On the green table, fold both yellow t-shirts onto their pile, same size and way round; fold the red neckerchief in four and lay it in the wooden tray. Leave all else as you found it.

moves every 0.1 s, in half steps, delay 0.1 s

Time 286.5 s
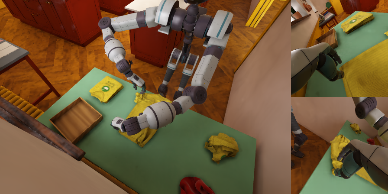C554 R491726430500600500587500451036t521530654i530586655m506586655e424653542 L462728347501600500587500451032t521468653i530415655m506416654e582675382

R498506500
L500498500
hold
hold
R498508500 L500508498
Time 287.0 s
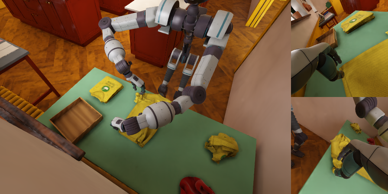C554 R491726430500600500587500451036t521530654i530586655m506586655e424653542 L462728347500600500587500451032t521468653i530415655m506416654e581675382

R498518500 L502516498
R498524498 L502520498
R498522498 L502520498
R498522498 L502518498
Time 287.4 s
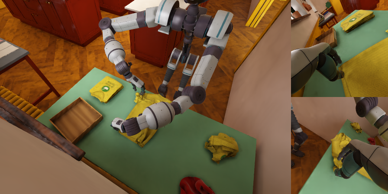C554 R491730430500600500587500451036t521530654i530586655m506586655e425655542 L462731347500600500587500451032t521468653i530415655m506416654e581676383

R498520498 L504520500
R498514498 L502512500500500502500
hold
hold
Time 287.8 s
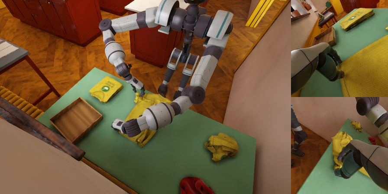C554 R490733430500600500587500451036t521530654i530586655m506586655e425656542 L463734347500600500587500451032t521468653i530415655m506416654e581677383

hold
R500500502
hold
R502500502
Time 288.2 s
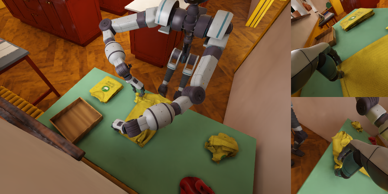C554 R490733430500600500587500451036t521530654i530586655m506586655e425656542 L463734347499600500587501451032t521468653i530415655m506416654e581677383

hold
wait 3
R500502500 L500504500
R500504500 L500506500
R500506500 L500508500
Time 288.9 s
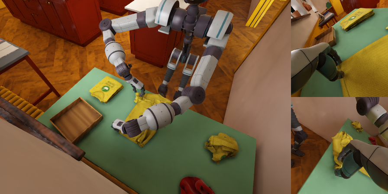C554 R490733430500600500587500451036t521530654i530586655m506586655e425656542 L463734347499600500587500451032t521468653i530415655m506416654e581678383

R500506500 L500506500
R500506500 L500506500
R500506500 L500506500
L500506500
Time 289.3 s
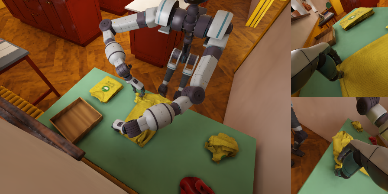C554 R490735430500600500587500451036t521530654i530586655m506586655e425657542 L463736347499600500587500451032t521468653i530415655m506416654e581678384

R498504500 L500506500
R498506500 L500506500
R500506500
R500506500
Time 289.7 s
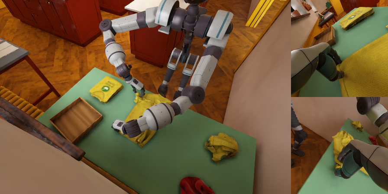C554 R490736431500600500587500451036t521530654i530586655m506586655e425657542 L463736347500600500587500451032t521468653i530415655m506416654e581678384

hold
L500506500
hold
Lt500501499
hold
R500502498t500503500i500498500m500498500 Lt500498500i500504499m500501500
R502502498t500506500i500495500m500495500 L502506498i500507499m500505500
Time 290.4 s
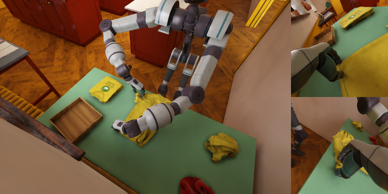C554 R490736431500600500587500451036t521530654i530586655m506586654e425657542 L463736347500600500587500451032t521468653i530416655m506416654e581678384

R506504495 L504506498t500497501i500506500
R506504495t500505500i500495500m500495500 L506506495t500496500i500504500m500505500
R506504495t500505500i500495500m500495500 L506506495t500496500i500504500m500505500
R506504495t500505499i500495500m500495500 L506508495t500496500i500505500m500505500
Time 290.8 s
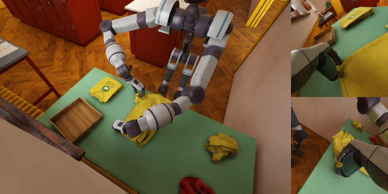C554 R491736430500600500587500451024t522535654i530580655m506580654e426658541 L463736346500600500587500451023t521465653i530422655m506421654e582678383

R508504495t500506500i500495500m500495500 L506506497t500496500i500505500m500505500
R508506495t500505500i500495500m500495500 L506506497t500496500i500505500m500505500
R508504495t500504500i500495500m500495500 L506506495t500496500i500505500m500505500
R506504495t500505499i500495500m500495500 L504506496t500496500i500505500m500505500
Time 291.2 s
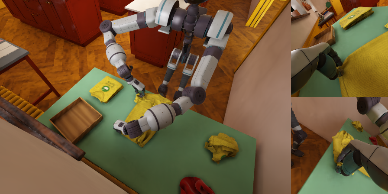C554 R493736429500600500587500451012t522541654i530573655m506573654e426658540 L465736346500600500587500451011t521460653i530428655m506427654e583678383

R508506495t500506499i500495500m500495500 L506506497t500496500i500506500m500505500
R508504495t500505500i500496500m500496500 L506506497t500497500i500506500m500505500
R506504495i500496500m500496500 L506508497t500496500i500506499m500505500
R504506496t500506500i500496500m500495500 Li500507499m500505500
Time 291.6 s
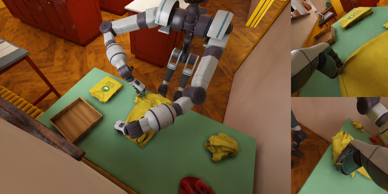C554 R494736428500600500587500451003t521544654i530567654m506568654e426659539 L466736345499600500587500451001t521455653i530434655m506433655e584679383

R502506498t500508499i500495500m500495500 Lt500496501m500506500
Rt500503499i500495500m500494500 Lt500495500i500502499
R500506498t500508498i500497499m500498499 Lt500496499i500505498m500502499
Rt501515496i500493497m501496498 L502508498t501490497i499510497m500504498
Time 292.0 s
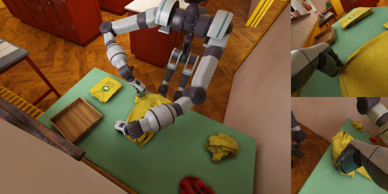C554 R495736428500600500587500451002t521543655i530565656m505564655e426659538 L466736345499600500587501451000t521454654i530434656m506437656e584679383

Rt502522494i500490496m501495497 Lt501485495i499514496m501506497
Rt502523493 Lt501484495i499515495m501507497
R498504500i499491496m500493497
Lt501483494
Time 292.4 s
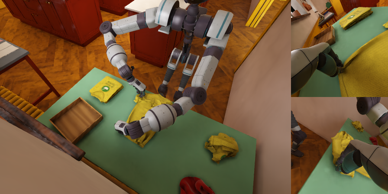C554 R495736428500600500587500451000t521543655i530562654m505565655e426659538 L466736345499600500587501451000t522454654i530437655m506440654e584679383

Rt502523493
hold
R498500498 L500506500
R498490498 L500502500
R500476498 L502498498
R500462498 L504492498500500498500
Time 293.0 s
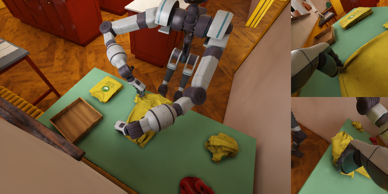C554 R495734428500600500587500451000t521543655i530561654m505565655e426659539 L466736345500600500587500451000t522455654i530437655m506440654e584679383

R502456500 L504488498
R504456500 L504486500
R506458497 L504488498
R510458495 L504490498
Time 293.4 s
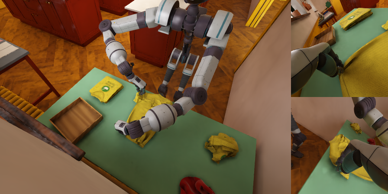C554 R495725428500600500587500451000t521543655i530561654m505565655e425656539 L467733344500600500587500451000t522455654i530437655m506440654e585678382

R514458495 L504490496
R519458492 L506490495
R523460490 L506490495
R529462489 L506492495
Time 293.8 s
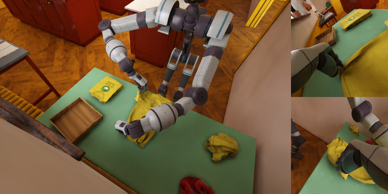C554 R499716426500600500587500451000t521543655i530561654m505565655e424655536 L468731343500600500587500451000t522455654i530437655m506440654e586677381

R529468489e498494472 L506494495
R531470485 L506494495
R533474483 L506496497
R535478483 L506496497
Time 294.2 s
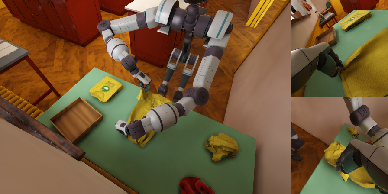C554 R505710423500600500587500451000t521543655i530561654m505565655e424654530 L469730343500600500587500451000t522455654i530437655m506440654e587677380

R535480483 L506496497
R538484481 L506496495
R536488481 L506498495
R531492485
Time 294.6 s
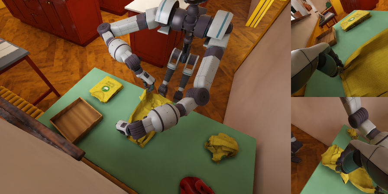C554 R512707420500600500587500451000t521543655i530561654m505565655e425656522 L470729342500600500587500451000t522455654i530437655m506440654e587677380

R519494490 L504500498
hold
R502500500 L500500500
hold
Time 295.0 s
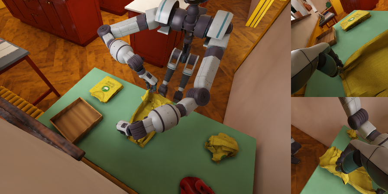C554 R515706418500600500587500451000t521543655i530561654m505565655e425657520 L470729342500600500587500451000t522455654i530437655m506440654e588677380

hold
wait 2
R500500498
hold
hold
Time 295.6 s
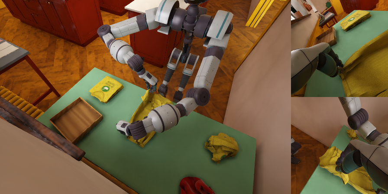C554 R515706418500600500587500451000t521543655i530561654m505565655e425657520 L470729342500600500587500451000t522455654i530437655m506440654e588677380

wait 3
R510502495 L502500500
R519504490 L504502498
R531508485 L506502495
R537510483e508510459 L508502495
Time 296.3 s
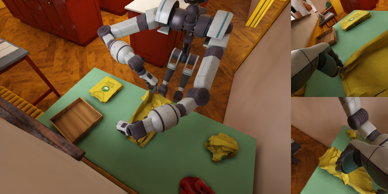C554 R517707417500600500587500451000t521543655i530561654m505565655e426659516 L471729342500600500587500451000t522455654i530437655m506440654e588677380

R540514480 L508502495
R540516480 L508502495
R538518481 L508502495
R537520483 L506502497
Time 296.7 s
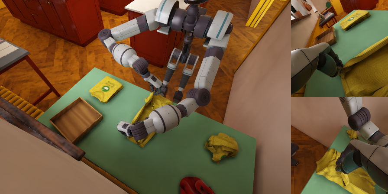C554 R525710413500600500587500451000t521543655i530561654m505565655e428662508 L472729340500600500587500451000t522455654i530437655m506440654e589678379

R537524483 L506504497
R535528483 L506502497
R535530483 L506504497
R531532485 L506504497
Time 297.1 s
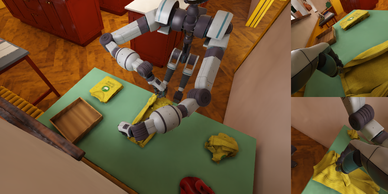C554 R532715410500600500587500451000t521543655i530561654m505565655e432667501 L473730340500600500587500451000t522455654i530437655m506440654e590678379

R529534485 L506506497
R527536486 L506506497
R525538486 L504508500
R521538488e514516481 L504508498
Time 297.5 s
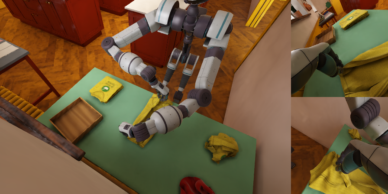C554 R538722407500600500587500451000t521543655i530561654m505565655e435672497 L474731340500600500587500451000t522455654i530437655m506440654e591679379

R517534490e513512485 L504508500
R511524493e509510491 L504506500
R508514497 L502504500
hold
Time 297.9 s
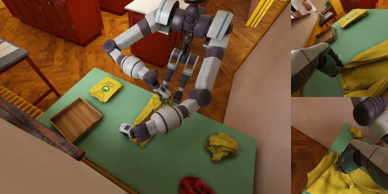C554 R541728405500600500587500451000t521543655i530561654m505565655e437674495 L475732339500600500587500451000t522455654i530437655m506440654e592679379

R500500500
hold
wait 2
R498500502 L498500502
R494502503 L494502505
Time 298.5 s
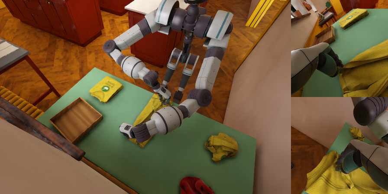C554 R541728405500600500587500451000t521543655i530561654m505565655e437674495 L475733339500600500587500451000t522455654i530437655m506440654e591679379

R490502505 L489504507
R487502507 L487504507
R487502507 L485504509
R487502507 L485502509500500502500
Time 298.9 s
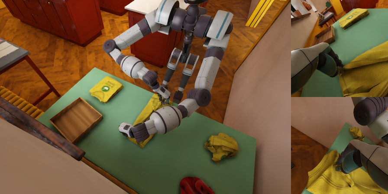C554 R539728406500600500587500451000t521543655i530561654m505565655e436674497 L473733341500600500587500451000t522455654i530437655m506440654e589679380

R490502505 L487504509
R492502505 L490502505
R496502502
hold
